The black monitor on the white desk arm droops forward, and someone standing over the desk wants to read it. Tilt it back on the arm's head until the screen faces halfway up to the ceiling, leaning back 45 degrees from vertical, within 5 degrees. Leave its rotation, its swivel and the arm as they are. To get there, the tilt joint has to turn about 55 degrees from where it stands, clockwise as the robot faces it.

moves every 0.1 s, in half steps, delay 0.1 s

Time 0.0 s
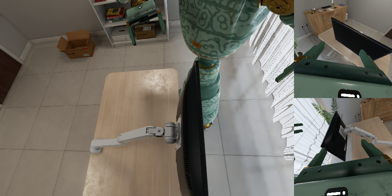C561 R483604367518539410402517487110e443617474 L578601297422542453452510587110e650639348

hold
R509500488504502502500
R522502470508504505500
R537506445512506509500
R554508423517506513494 L502500499
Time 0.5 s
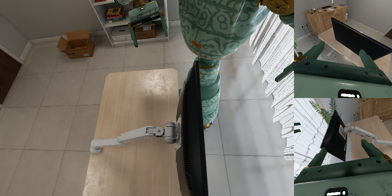C561 R487604362515544411401514490110e443615463 L578601297422542453452510587110e650639348

R565506410521508515500
R568504408522510517490
R569504409522510517500e542408360
R567504410522510517491e555386374
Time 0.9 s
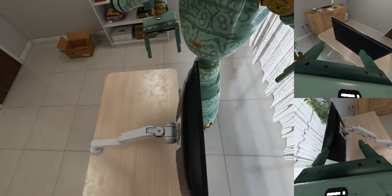C561 R500606343504558419400504498094e448601432 L578601296422542453452510587110e650639348

R563504411522510517500e568378389
R563508411522510517491e585382400 Le500500500
R561510407522510517500e606406404
R556514408521510515496e614442415
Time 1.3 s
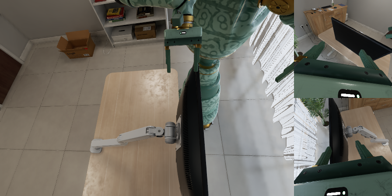C561 R513608323490570430401491505076e465578410 L578601296422542453452510587110e650639348

R547516418517508513500e608472431
R534518435513506511500e592492447
R518510461509504507500
R505504485
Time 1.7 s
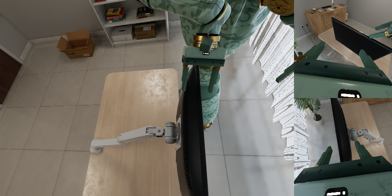C561 R521611310482576438402483508072e481575400 L578601296422542453452510587110e650639348

R499500498
hold
R500500500500500500494
R501510490
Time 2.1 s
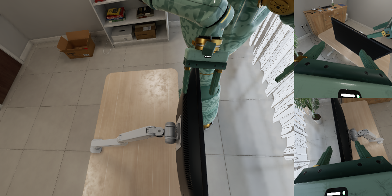C561 R521612309481576438402482508071e485575399 L578601297422542453452510587110e650639348

R500528477500500500489
R497540467
R491542466500500500493
R491536470
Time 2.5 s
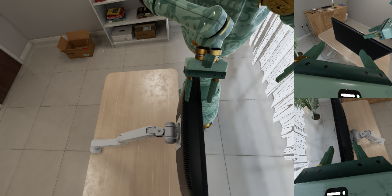C561 R520618304481577439402482508053e487579397 L578601296422542453452510587110e650639348

R492528479
R497518488
R497508495
hold
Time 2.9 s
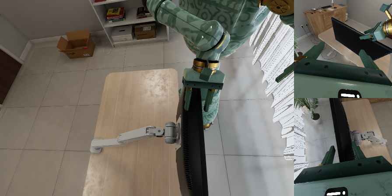C561 R519623300481577439402482508053e491583395 L578601296422542453452510587110e650639348

R498498501500500500460
R501498502500500500460
R501498502500500500460
R501498502500500500467
